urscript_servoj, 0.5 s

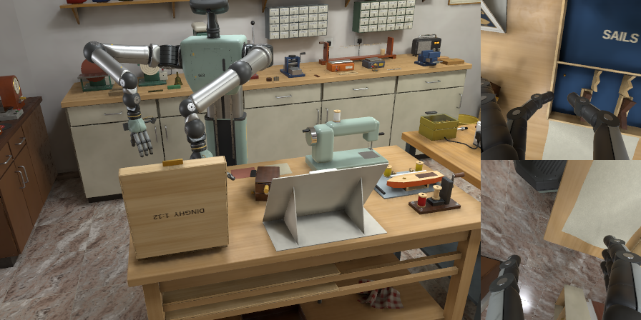R joints 114 59 -128 124 -69 0 107, 423 -301 951, 1 1 -100, 70 71 1, 126, tips 0 -75 145, 23 74 147, 0 74 147, -23 74 147. L joints 93 -4 -122 45 -70 12 -103, 689 79 910, 14 17 -98, 42 -90 -9, 20, tips 0 20 145, 23 -103 129, 0 -18 147, -23 -103 129. Torso joints 783. Base. Camera 2091 468 1675, -90 -16 -41, -16 99 -4
servoj([1.9871, 1.0240, -2.2256, 2.1723, -1.1958, 0.0085, 1.8624]) # right
rq_move(0) # right
set_thumb([0.000, -0.075, 0.145]) # right
set_index([0.023, 0.074, 0.147]) # right
set_middle([0.000, 0.074, 0.147]) # right
set_ring([-0.023, 0.074, 0.147]) # right
servoj([1.6151, -0.0755, -2.1362, 0.7833, -1.2273, 0.2069, -1.7939]) # left
rq_move(214) # left
set_thumb([0.000, 0.020, 0.145]) # left
set_index([0.023, -0.103, 0.129]) # left
set_middle([0.000, -0.018, 0.147]) # left
set_ring([-0.023, -0.103, 0.129]) # left
set_torso([0.783])
set_base([0.000, 0.000, 0.0000])

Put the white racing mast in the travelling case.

servoj([1.9847, 1.0319, -2.2295, 2.1617, -1.1919, 0.0100, 1.8452]) # right
servoj([1.6090, -0.0953, -2.1456, 0.7531, -1.2300, 0.2189, -1.8019]) # left
rq_move(215) # left
set_thumb([0.000, 0.020, 0.144]) # left
set_index([0.023, -0.102, 0.129]) # left
set_middle([0.000, -0.018, 0.146]) # left
set_base([-0.049, 0.111, 0.0724])
